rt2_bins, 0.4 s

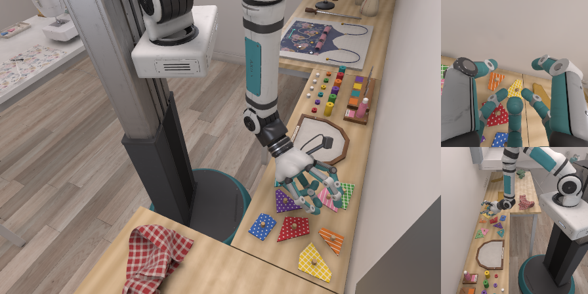R 454 -395 129, 56 -62 -55, -81 -55 -20, 51, tips 0 -59 146, 57 -18 147, 12 17 147, 13 -17 93, -20 -6 147. Base. Camera 298 -751 714, -12 67 -73, 99 10 -8

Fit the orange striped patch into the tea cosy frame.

0 144 132 105 202 72 89 173 128 128 128 128 128 128 128 128 128 128 128 128 128 128 128 128 128 128
